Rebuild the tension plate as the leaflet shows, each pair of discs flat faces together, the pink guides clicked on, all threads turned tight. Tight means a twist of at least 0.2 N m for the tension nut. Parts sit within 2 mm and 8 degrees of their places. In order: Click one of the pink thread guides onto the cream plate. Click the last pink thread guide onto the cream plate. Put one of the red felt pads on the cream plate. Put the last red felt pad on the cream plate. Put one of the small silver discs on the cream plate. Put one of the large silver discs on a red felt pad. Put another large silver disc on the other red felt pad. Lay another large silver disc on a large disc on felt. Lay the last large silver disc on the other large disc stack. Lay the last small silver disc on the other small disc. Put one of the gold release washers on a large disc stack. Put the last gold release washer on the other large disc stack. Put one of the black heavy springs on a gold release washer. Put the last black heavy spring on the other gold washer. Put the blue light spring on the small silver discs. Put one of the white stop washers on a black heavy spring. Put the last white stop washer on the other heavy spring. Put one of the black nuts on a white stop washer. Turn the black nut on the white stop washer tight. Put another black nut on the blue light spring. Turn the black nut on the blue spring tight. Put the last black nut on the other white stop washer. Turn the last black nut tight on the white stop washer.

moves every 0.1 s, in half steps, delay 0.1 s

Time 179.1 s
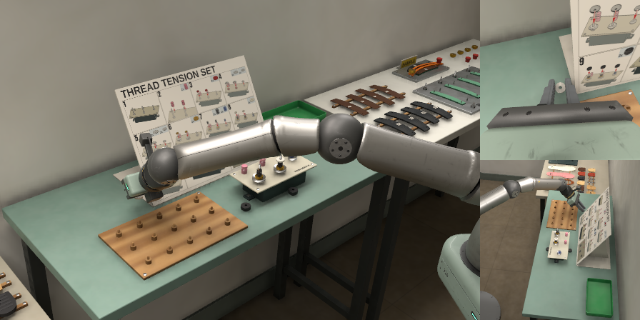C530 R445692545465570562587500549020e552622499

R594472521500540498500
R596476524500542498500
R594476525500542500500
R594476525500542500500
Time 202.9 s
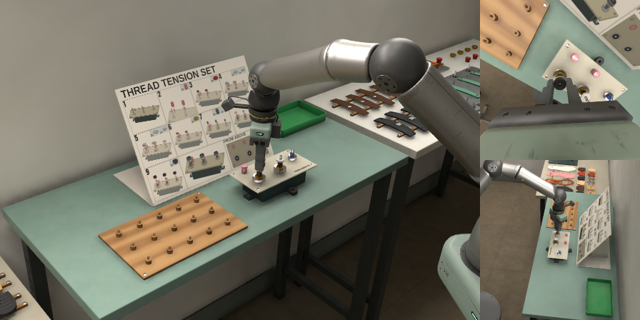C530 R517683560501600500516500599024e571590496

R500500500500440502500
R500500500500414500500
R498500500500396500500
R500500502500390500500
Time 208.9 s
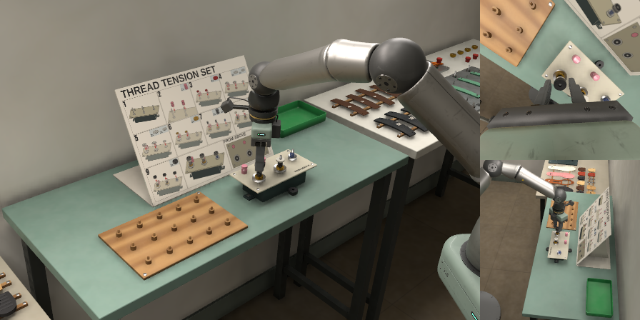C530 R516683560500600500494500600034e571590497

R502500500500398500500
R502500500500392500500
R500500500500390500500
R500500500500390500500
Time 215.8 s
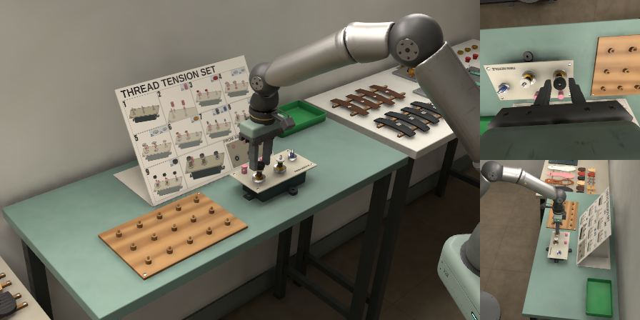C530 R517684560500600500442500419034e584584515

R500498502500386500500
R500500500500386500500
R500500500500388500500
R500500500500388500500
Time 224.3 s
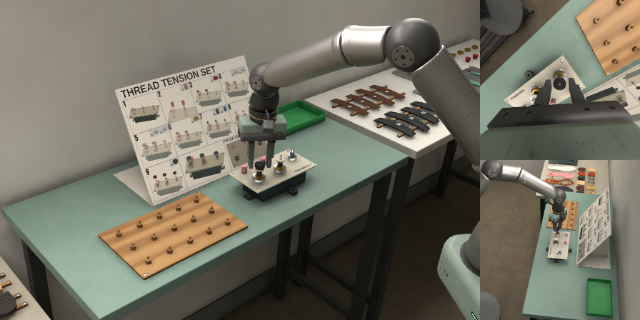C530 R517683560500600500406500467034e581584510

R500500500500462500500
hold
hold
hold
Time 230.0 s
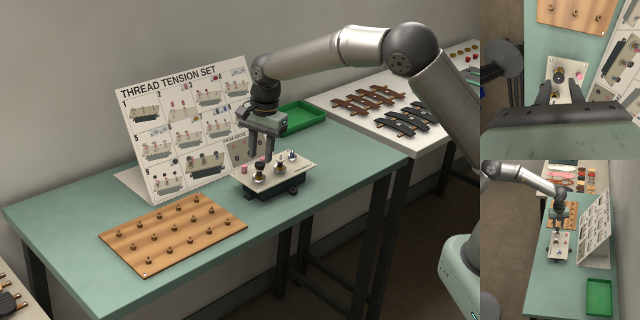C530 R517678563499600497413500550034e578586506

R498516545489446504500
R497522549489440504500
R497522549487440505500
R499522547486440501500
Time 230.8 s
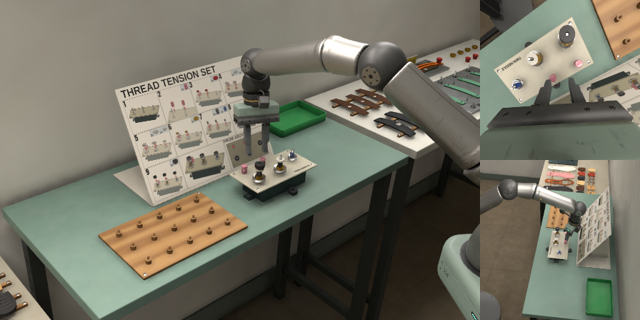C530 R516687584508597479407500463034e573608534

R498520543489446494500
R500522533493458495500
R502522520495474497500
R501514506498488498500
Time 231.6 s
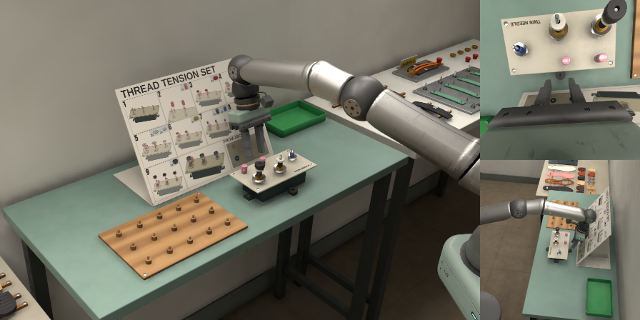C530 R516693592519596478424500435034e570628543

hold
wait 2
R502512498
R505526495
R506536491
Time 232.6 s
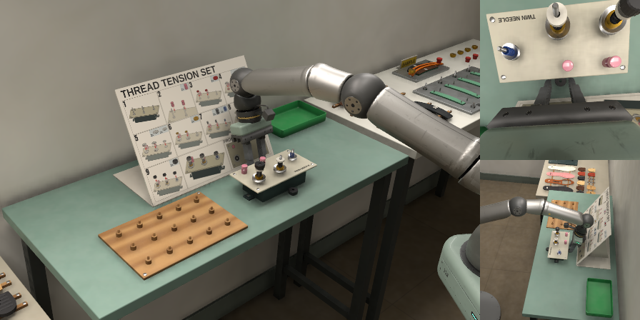C530 R518703589519596478424500435034e570625541

R502512498
hold
R500502500
R500502500500498500484
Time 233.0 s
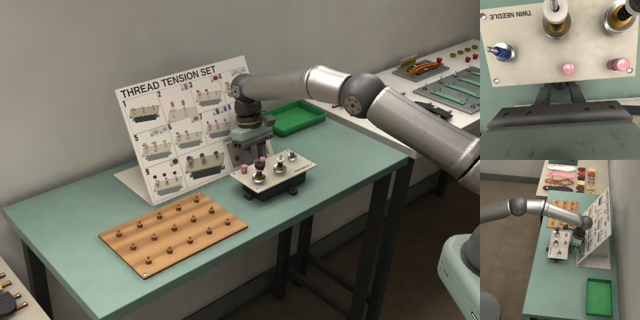C530 R518705589519596478424500435034e570625541

R500500500
hold
hold
hold
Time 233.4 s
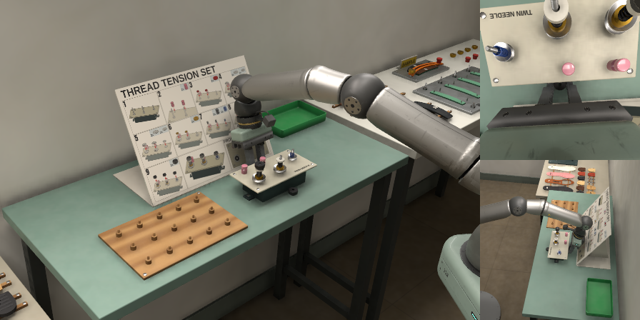C530 R518705589519596478425500434024e570625541

hold
R497486505
R492468512
R490454514502500502500
R492444514502496502500
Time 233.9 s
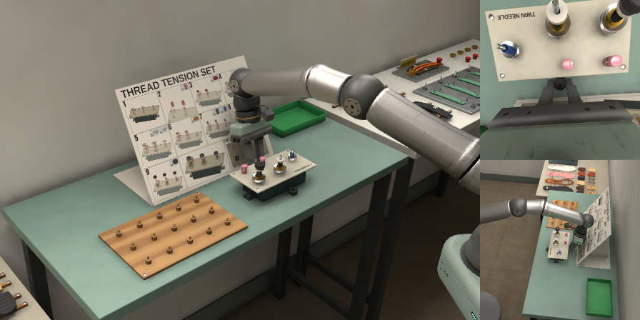C530 R517699591519596478425500434024e570626542

R500436510502490502500
R510440508503482504500
R525454501502466502500
R540472496500452500500
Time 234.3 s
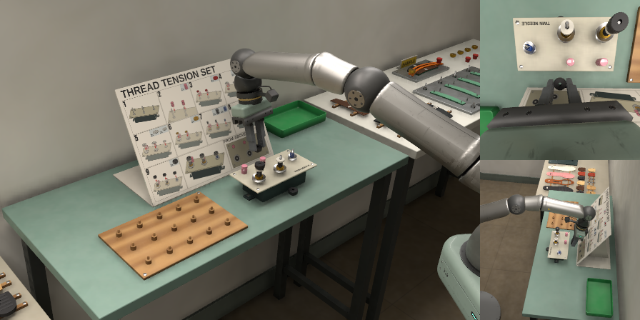C530 R519687592520597483436500423024e572618540

R548484495500444498500
R552482494500440498500
R551482492499440496500
R552484494499440496500
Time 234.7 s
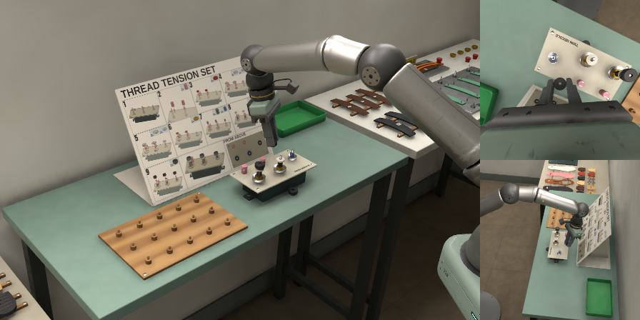C530 R530683591527596493475500403024e577603534

R550484495499440496500
R546486495500446498500
R534496498502460498500
R522508498502476498500
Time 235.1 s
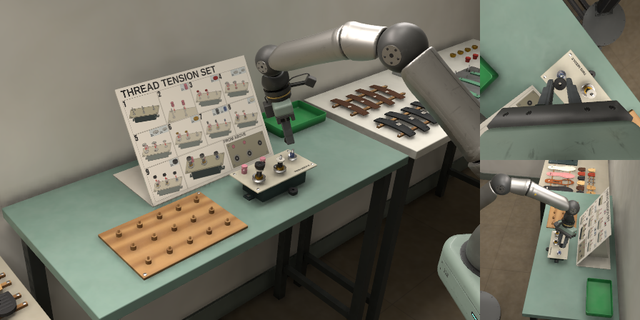C530 R540680590529596505515500401024e584591529

R508514498500488498500
R502512500
hold
R500502500
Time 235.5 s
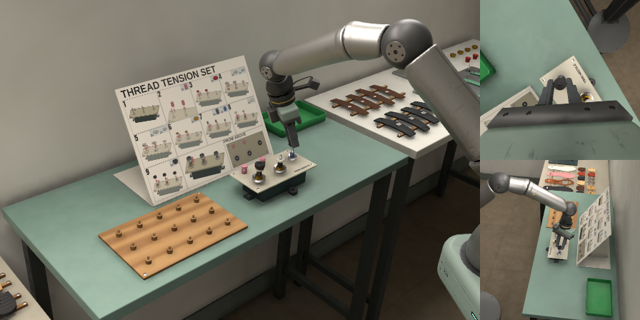C530 R541683590530595506520500402024e584591529

hold
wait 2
R502506500500500502500
R502512500
R500514500
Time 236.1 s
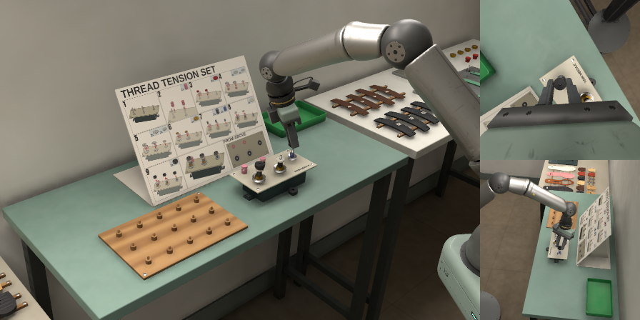C530 R541684590529596506520500402024e584591529

R500514500
R500510500
hold
hold
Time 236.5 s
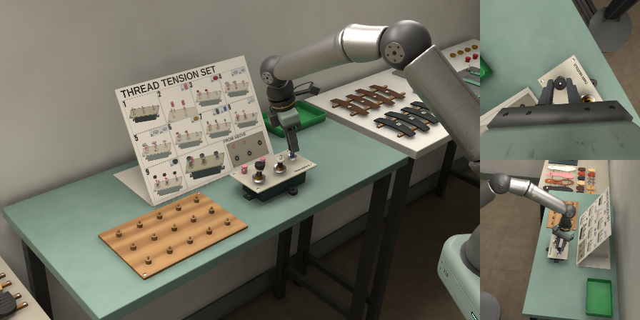C530 R541686590529596506520500402024e583592529

hold
R500500500500500500512
hold
hold
hold
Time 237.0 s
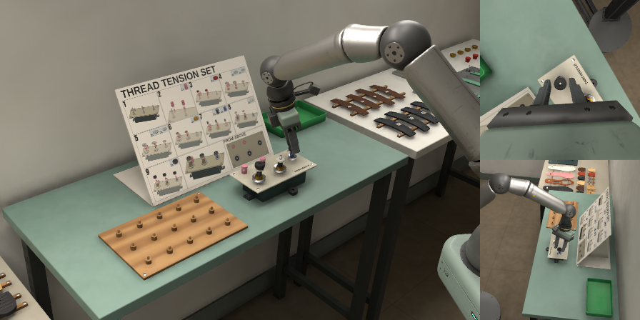C530 R541686590529596506520500402036e583592529

R500500500498500502500
R500502500498500511500
R500502500496500521500
R498504500493500536500
R496504499490500545500
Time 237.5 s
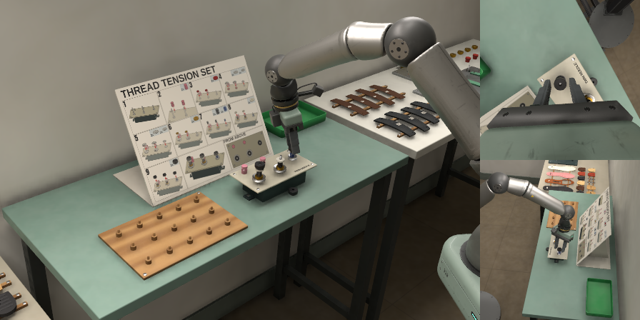C530 R541687590517598504520500402036e590587531

R500500500493500530500
hold
R498502498
hold
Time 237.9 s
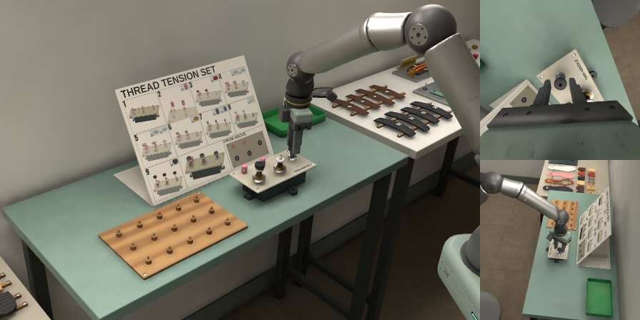C530 R541687590500600500520500402036e595584532

R500500500500496500497
R500500500500472500500
R500500500500442500500
R500500502500414500500
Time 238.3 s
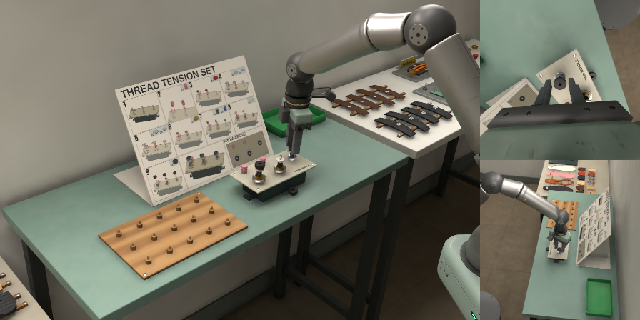C530 R541687590500600500535500406033e597584533

R500500500500394500500
R500500500500388500500
R500500500500386500500
R500500500500386500500
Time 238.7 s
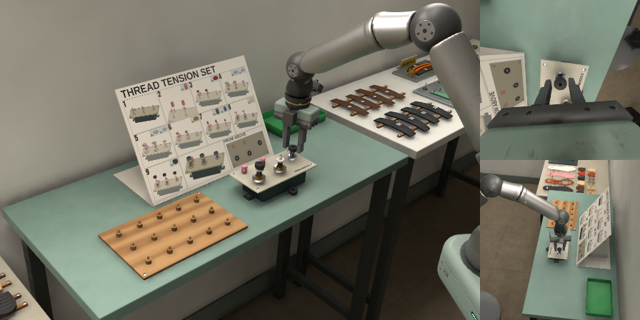C530 R541687590500600500591500459033e601585538

R502500500500390500500
R500500500500406500500
R500500500500426502485
R500500500500458502500
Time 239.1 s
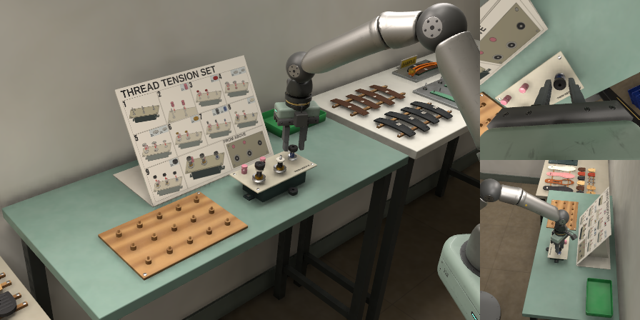C530 R541687590500600500594500534031e606586543

hold
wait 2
R500502500
R500502500500504500500
R500504500500528500500
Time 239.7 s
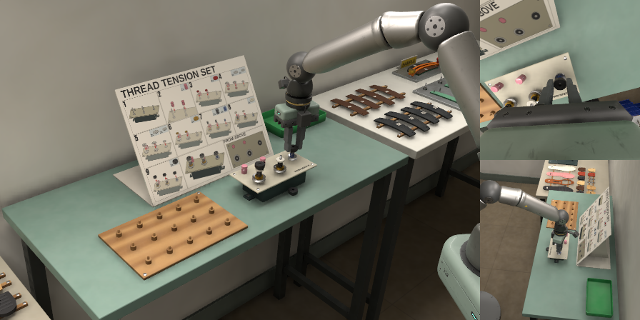C530 R541687590499600500590500544025e606586543

R500504500500558500500
R500504500500586500500
R500504500500604500500
R500504500500612500500
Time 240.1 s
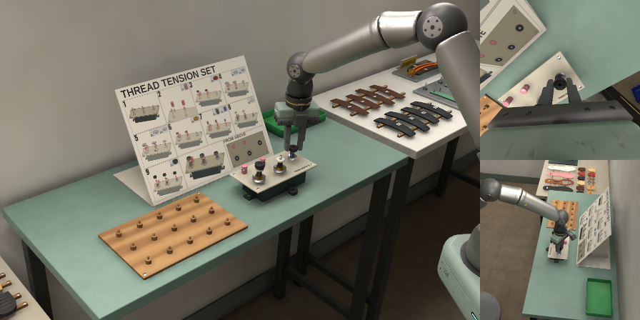C530 R541687590499600500600501506025e604585540

R500502500500614500500
R500502500500614500500
R498502500500614500500
R498502500498612500500
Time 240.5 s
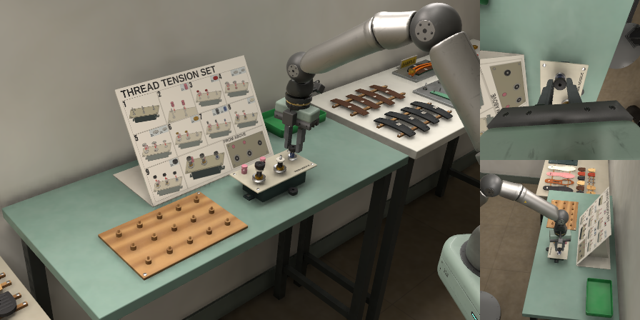C530 R541687590500600500563500422025e597584534

R498502500500612500500
R498502500500614500500
R498502500500614500500
R498502500500612500500
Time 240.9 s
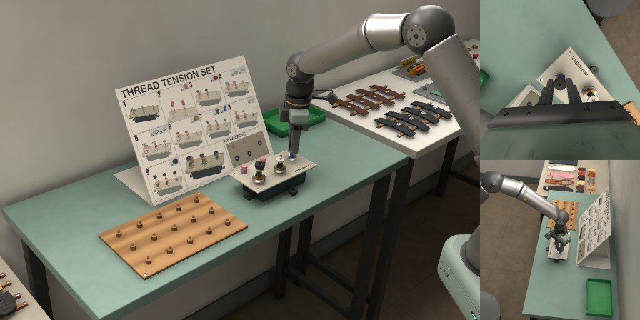C530 R541687590500600500482500402025e592585529

R498502500500612502500
R498502502500612502500
R498502502500612500500
R498502502500612500500
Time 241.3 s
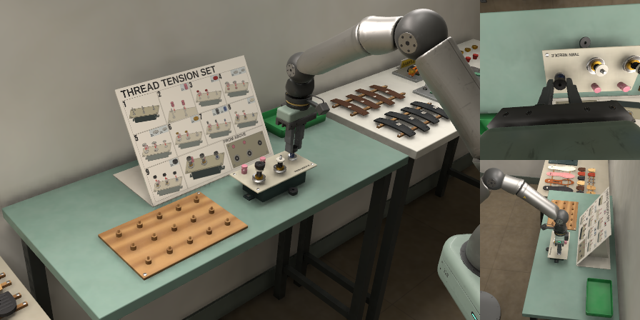C530 R541687589500600500414500449025e587586524

R498502502500614502500
R498502502500614502500
R498502502500612500500
R500502502500612500500
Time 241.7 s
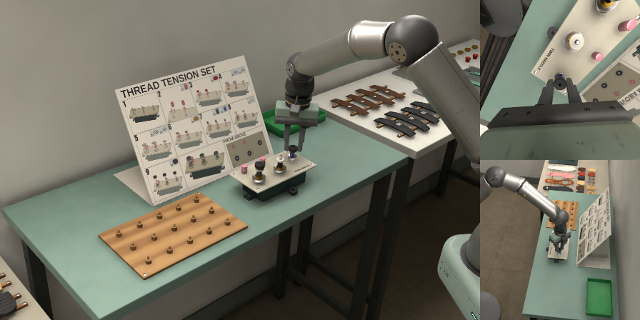C530 R541687589500600500405500532025e581588520

R500502502500612502500
R500502502500612500500
R500502502500612500500
R500502502500612500500
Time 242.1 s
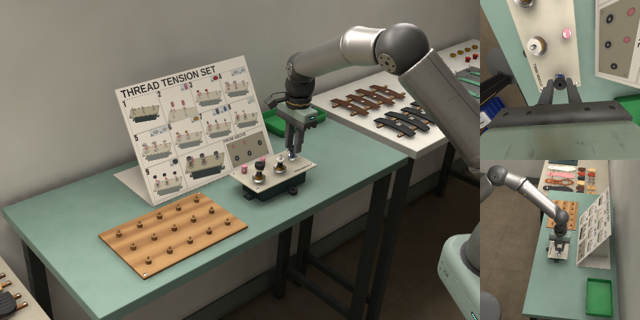C530 R541687590500600500462500592025e576591515

R500502502500608500500
R500502500500594500500
R500502500500572500500
R500502500500540500500
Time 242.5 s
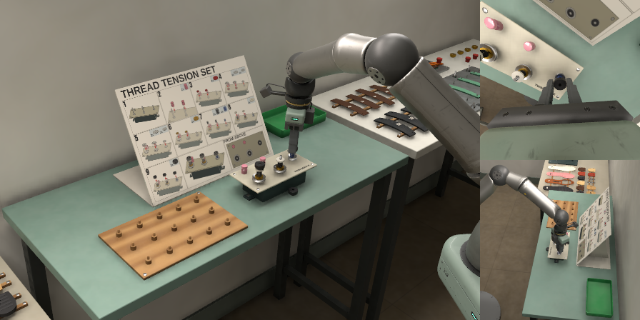C530 R541687590499600500535500594025e571594511

hold
hold
R500500500500472500510
R500502500500442500509
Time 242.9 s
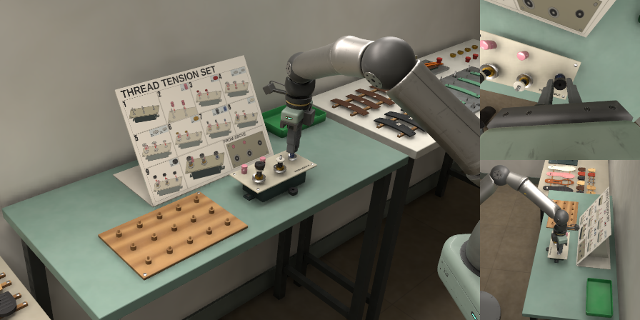C530 R541687590499600500543500590025e571594511

R500500500500418500500
R500500500500400500500
R500498502500392500500
R500500500500392500500
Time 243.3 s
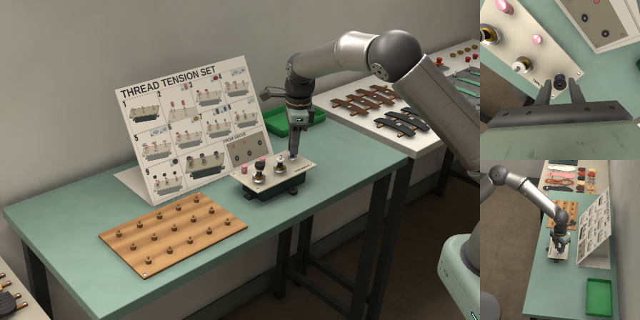C530 R541687590499600500478500598034e576591516

R500500500500392500500
R500500500502392500500
R500500500500392500500
R500500500500392500500
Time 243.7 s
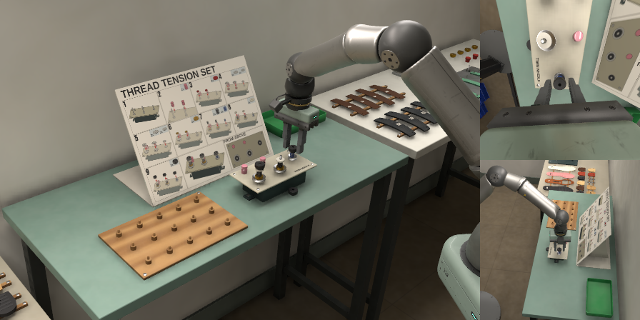C530 R541687590500600500419500559034e581588519

R500500500500392500500
R500500500500392500500
R500500500500392500500
R500500500500392500500
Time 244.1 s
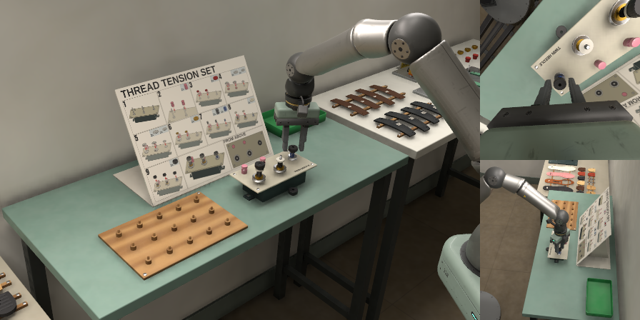C530 R541687590500600500405500470034e587586525

R500500500500392500500
R500500500500392500500
R500500500500392500500
R502500500502392500500
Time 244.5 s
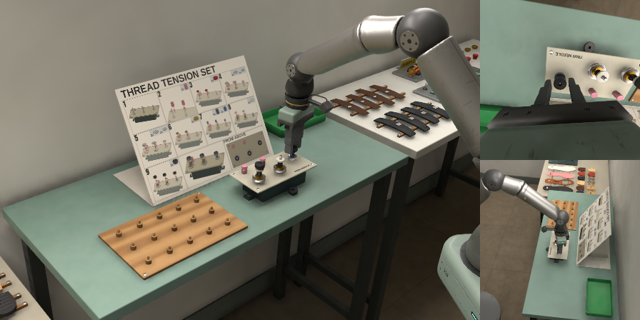C530 R541687590500600500458500409034e592585530

R500500500502392500500
R500500500500392500500
R500500500500392500500
R500500500500394500500
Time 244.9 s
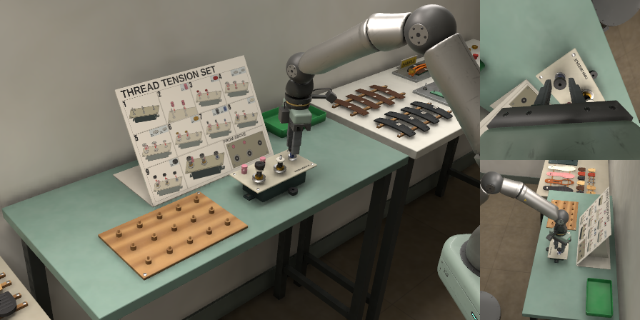C530 R541687590500600500538500408034e597584534

R500500500500392500500
R500500502500394500500
R500500500500412500500
R500500500500432500484
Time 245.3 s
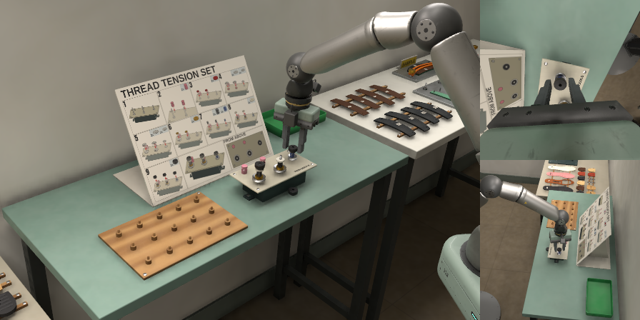C530 R541687590500600500593500463034e602585539

R500502500500462500500
R500500500500488500500
hold
R500500500500504500500
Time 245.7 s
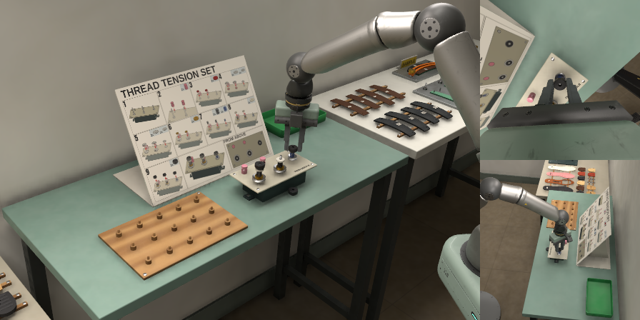C530 R541687590500600500599500487024e603585540

R500500500500528500500
R500500500500556500500
R500500500500582500500
R500500500500600500500
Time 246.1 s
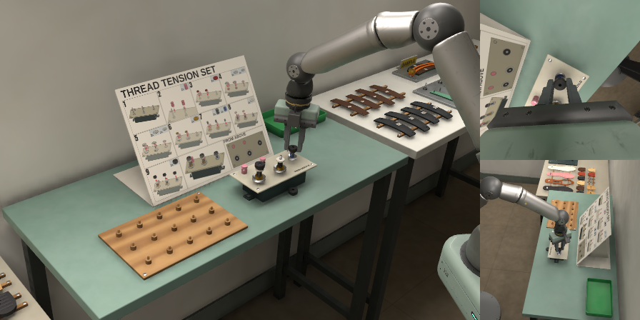C530 R541687590500600500591500458024e601585537

R498500500500606500500
R498500500500608500500
R498500500500608500500
R498500500500608500500
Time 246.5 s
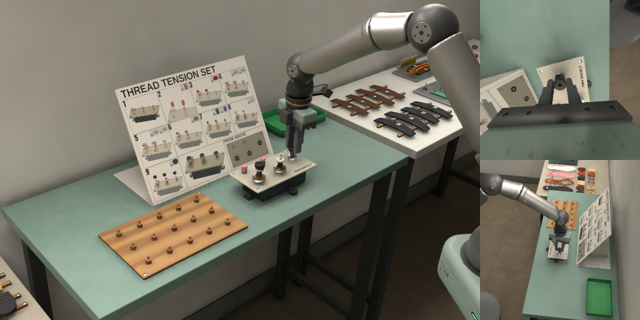C530 R541687590500600500532500405024e596584532

R498500500500608500500
R498500500500608500500
R498500500500608500500
R498500502500608500500
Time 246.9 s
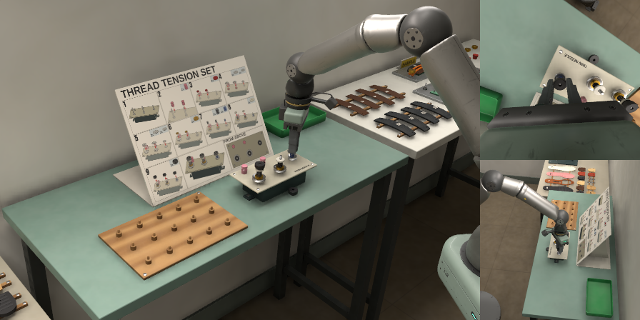C530 R541687589500600500452500412024e591585528

R498500502500608502500
R498500502500608502500
R498500502500610500500
R498500502500610500500
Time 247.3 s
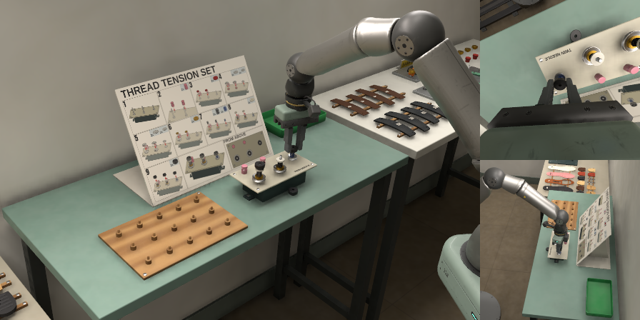C530 R541687589500600500403500476024e585586523

R498500502500608500500
R500500502500608500500
R500500502500608502500
R500500502500608500500
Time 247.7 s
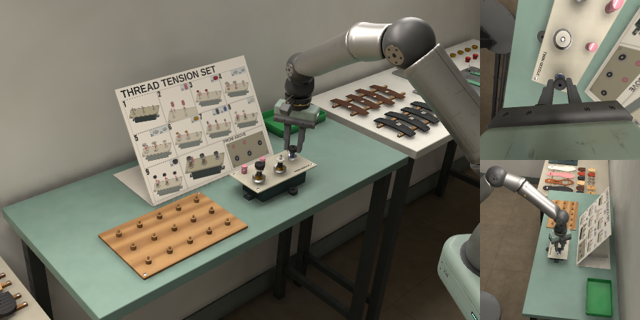C530 R541687589500600500417500556024e580588519

R500500502500608500500e469518475
R500500502500608500500
R500500502500608500500
R500500502500606498500
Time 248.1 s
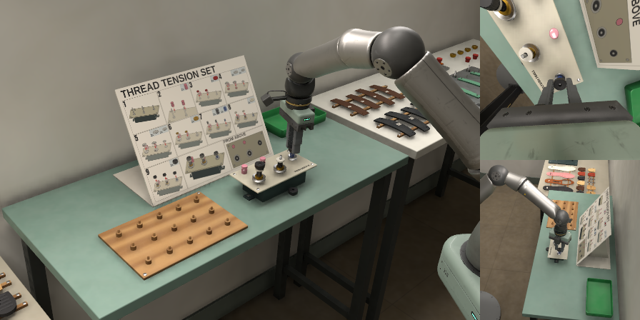C530 R541687590499600500484500599024e574592514

R500500502500590498500
R500500500500568500500
R500500500500538500500
hold
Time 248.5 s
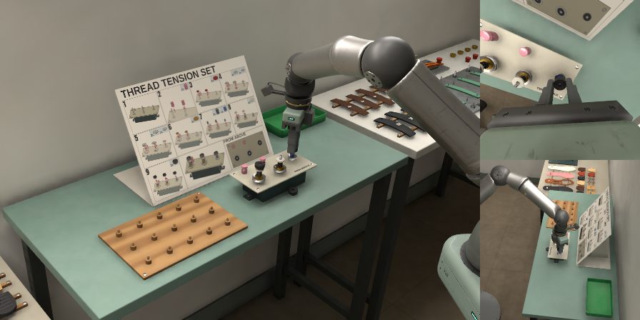C530 R541687590500600500541500591024e571595511

R500500500500502500500
hold
R500500500500496500510
R500500500500472500500
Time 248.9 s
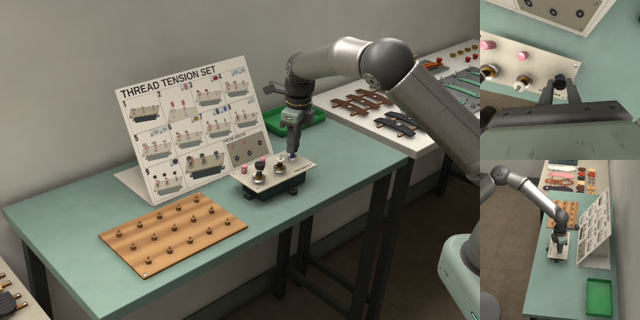C530 R541687590500600500545500589024e570595511

R500500500500444500500
R502500500500420500500
R500500500500402500500
R500500500502394500500
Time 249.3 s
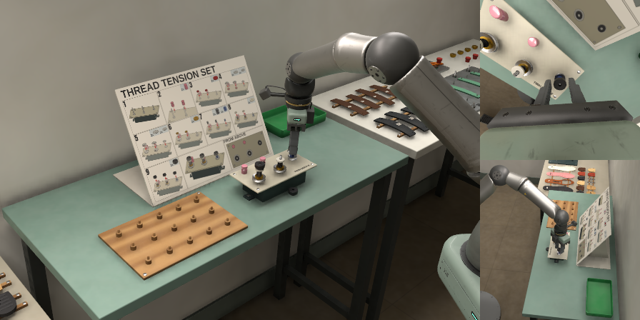C530 R541688590500600500489500599034e574592514

R500500500502392500500
R500500500500392500500
R500500502500392500500
R500500500500392500500
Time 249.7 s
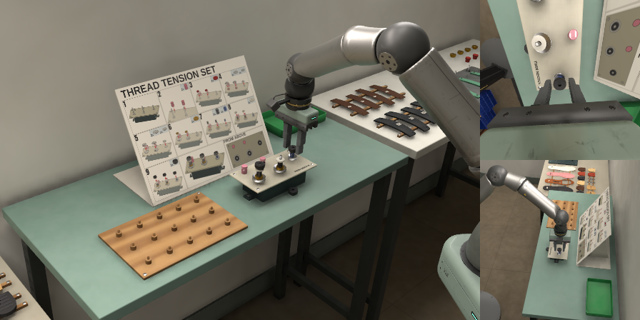C530 R541688590500600500419499559034e580588518

R500500498500392500500
R500500500500392500500
R500500500500394500500
R500500500500394500500
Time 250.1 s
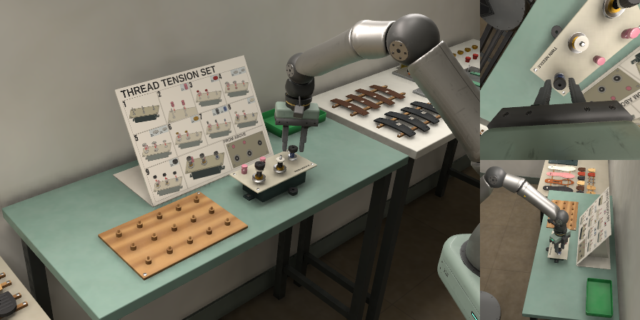C530 R541688590499600500402499481034e586586523

R500500500500392500500
R500498500500392500500
R500500500502392500500
R500500500502392500500
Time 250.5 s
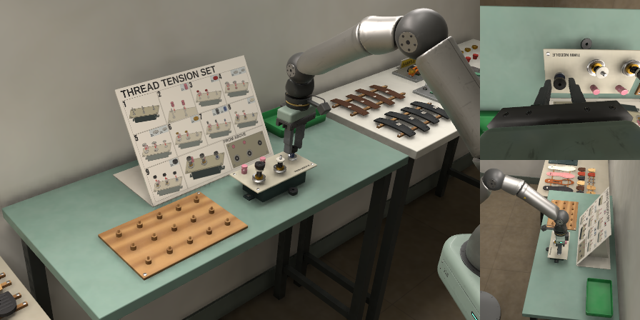C530 R541687590499600500448500415034e591585528

R500500500500394498500
R500500502500394498500
R500502500500392500500
R502500500500392500500
